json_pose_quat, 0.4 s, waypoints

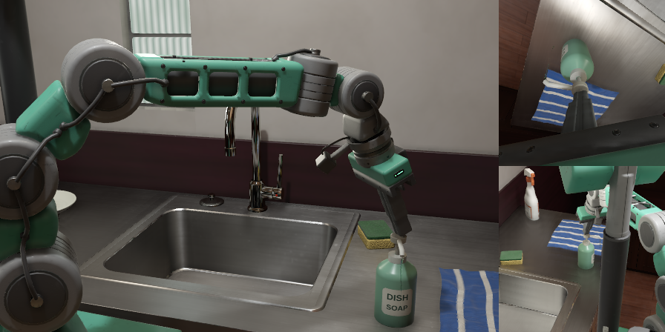R 507 380 176, 30 26 -92, -65 76 0, 0. Camera 583 -576 577, -33 90 -30, 94 34 -2
{"arm": {"position": [0.507, 0.380, 0.176], "rotation": [0.191, -0.338, 0.919, 0.073], "gripper": 0.000}}

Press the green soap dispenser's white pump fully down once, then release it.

{"arm": {"position": [0.505, 0.378, 0.146], "rotation": [0.186, -0.339, 0.920, 0.071]}}
